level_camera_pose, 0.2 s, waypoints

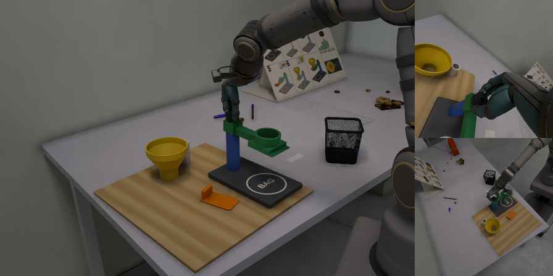R 42 358 889, 0 100 -3, -27 3 96, 26, tips 12 20 105, 18 59 106, 4 59 106. Base. Camera 532, -2 43 90, 100 5 0
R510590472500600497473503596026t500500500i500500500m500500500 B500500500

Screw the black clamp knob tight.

R511589473500600500536500593012t502507499i499495499m500496499
